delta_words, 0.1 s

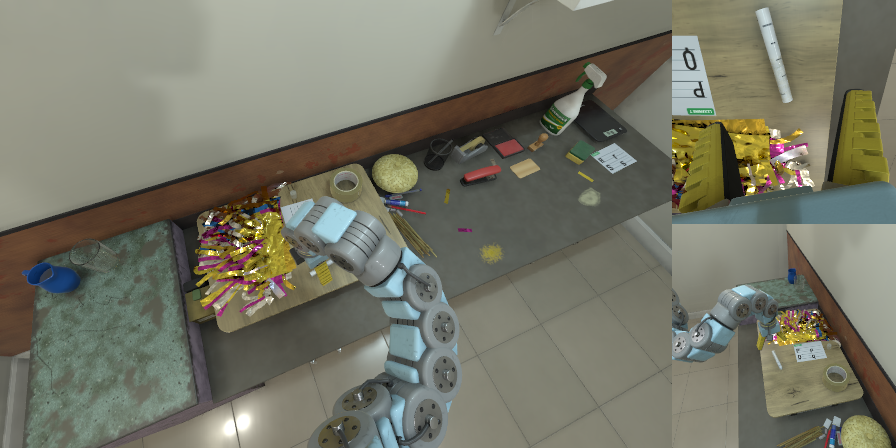R -60 720 249, 0 100 1, 56 1 -83, 92. Base. Camera 1575, 0 89 45, 100 0 0

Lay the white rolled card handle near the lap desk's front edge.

R right 1 up 7 tipnear 1 B500500500
